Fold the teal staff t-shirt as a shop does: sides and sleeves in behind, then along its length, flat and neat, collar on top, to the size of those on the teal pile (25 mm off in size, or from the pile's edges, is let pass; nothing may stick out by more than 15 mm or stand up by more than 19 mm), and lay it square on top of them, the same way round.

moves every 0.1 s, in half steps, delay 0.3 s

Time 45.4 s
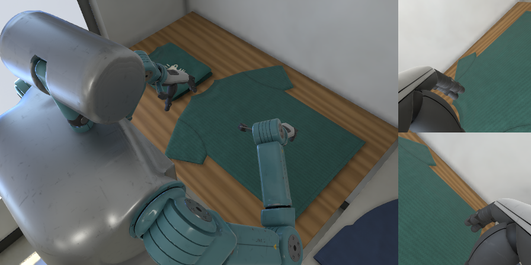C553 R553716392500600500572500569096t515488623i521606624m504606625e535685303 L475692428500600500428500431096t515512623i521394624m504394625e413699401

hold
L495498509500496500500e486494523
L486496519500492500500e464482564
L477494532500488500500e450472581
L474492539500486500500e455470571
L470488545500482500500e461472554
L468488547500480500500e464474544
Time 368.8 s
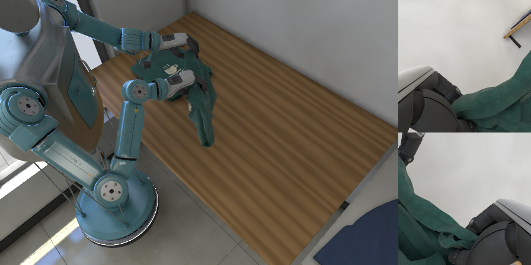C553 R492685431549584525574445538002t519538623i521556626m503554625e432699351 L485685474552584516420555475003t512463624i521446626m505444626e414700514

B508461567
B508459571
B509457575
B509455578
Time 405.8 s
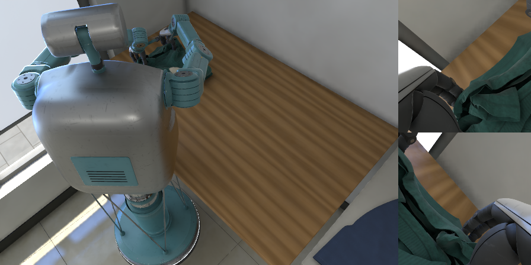C553 R448755575503600509429496570046t515516624i521577625m504577625e488702489 L416755546510599495568490427046t515484624i521423625m504423625e366684498

L500500500
hold
R500498500 L500498500
R502486498 L500486500
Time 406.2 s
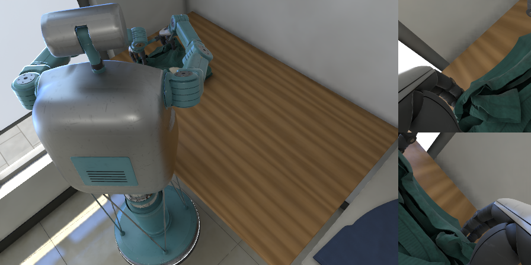C553 R448754576503599510429495570046t515516624i521577625m504577625e488703489 L416754546510599495568490427046t515484624i521423625m504423625e365684498

R502472498 L502472498
R502464498 L502464498
R502462498 L502462498
R502464498 L502462498
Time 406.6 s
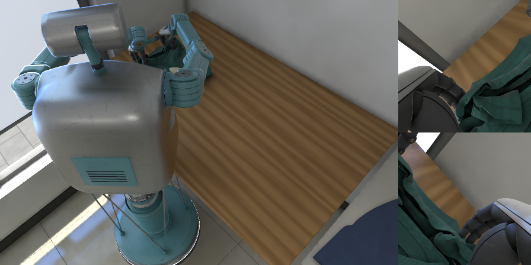C553 R448752576503599510429495571046t515516624i521577625m504577625e490702489 L416752546510599495568490427046t515484624i521423625m504423625e365682499

R502464498 L502464500
R502464498 L502464498
R502466500 L502466498
R502478500 L500478500
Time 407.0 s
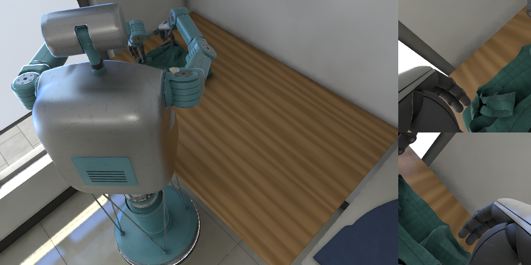C553 R449744575503599510429495570046t515516624i521577625m504577625e492700489 L416744546509599495568490427046t515484624i521423625m504423625e364678499

R500492500
hold
L500500500
hold
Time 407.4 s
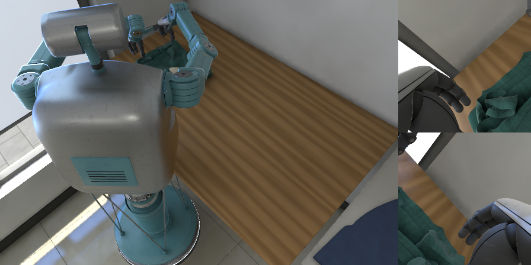C553 R449739575503599510429495570046t515516624i521577625m504577625e493699489 L417739546509599495568490427046t515484624i521423625m504423625e363676499

R500500498t500502500i500498500m500498500 Lt500498500i500501500m500502500
R507494491498500500500t500508500i500493500m500492500 L507494491498502498500t500492500i500507500m500508500
R517488484496500498500t500512500i500489500m500488500 L514486483498506496500t500488500i500511500m500512500
R524480478496498498500t500511500i500489500m500488500e535494493 L520480476499510494500t500489500i500511500m500512500e492482501
R527476471496498496500t500510500i500489500m500493500 L521478472499512494500t500490500i500511500m500510500
R531474467494498497500t500503500i500495500m500495500 L525474467497514494500t500497500i500504500m500505500
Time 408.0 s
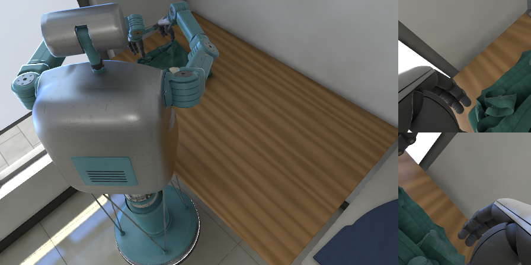C553 R450738573503600509429496570033t515522624i521571625m504570625e495699489 L418738544511599494566488426034t515477624i521429625m504429625e363676499

R533474465492498497500t500503500i500496500m500496500 L531472463497514492500t500497500i500504500m500504500
R537470464492496497500t500503500m500497500 L532468461497516492500t500500499i500501500m500501500
R538466460492496497500t501505499i500496499m500498499 L534466459497516490500t501490497i500507498m500504498
R540464458491496495500t500501500i500499500m500499500 L534466457497518490500t500499500i500499500m500501500
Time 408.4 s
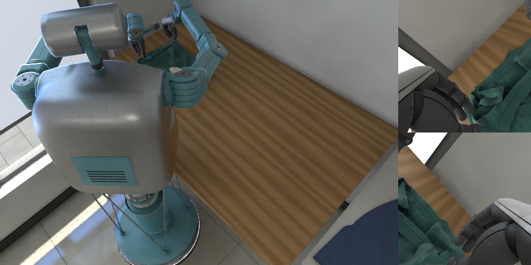C553 R457732566506600504428501569016t515530624i521561625m504561625e504698487 L424732536515598492557484419016t515469624i521438625m504439625e361672499

R540464458489496495500t500505499i500497499m500498499 L536466454497518490500t501490497i500506498m500504498
R542464458489496495500t501513496i499492497m500495498 L536466454497518492500t502482493i499511496m500506497
R542464458491498495500t500500501i500501500m500501500 L536464456497518492500t499502501i500498501m500499501
R542464458491498495500 L536464456497518490500t500497500i500501500m500501500e506482499
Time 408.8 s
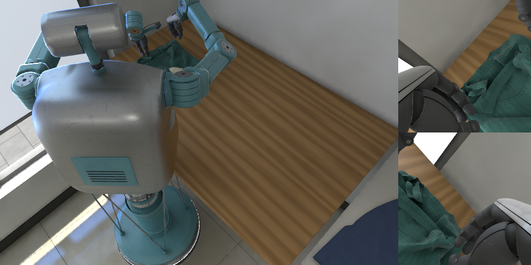C553 R465726558509600499426507567011t515534624i521559625m504560625e512696484 L431726528520597488547480414009t516465623i521441624m504441625e361670499

R540466460491496495500 L534466457497516490500t499510504i501494502m500495502e502480498
R537468462492496497500 L532468459497516490500m500497501
R535470462492498497500 L532470461497516492500
R533474465492498497500t500499500 L529474465499514492500
